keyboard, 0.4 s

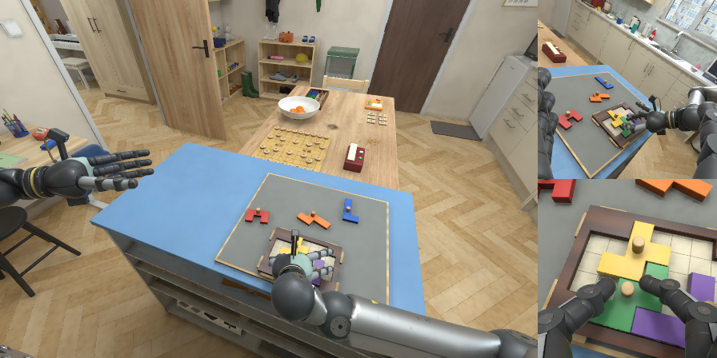R 62 578 342, 9 69 72, 100 -5 -7, 21, tips 0 -20 144, 23 103 129, 0 18 146, -23 103 129. L -270 298 371, 96 7 28, 29 -35 -89, 126, tips 0 76 145, 23 -74 147, 0 -74 147, -23 -74 147. Camera 1493, 0 65 76, 100 0 0

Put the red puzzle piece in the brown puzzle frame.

R> a16 r34 w31 q5 z19 thumb 0 -4 0 middle 0 5 0
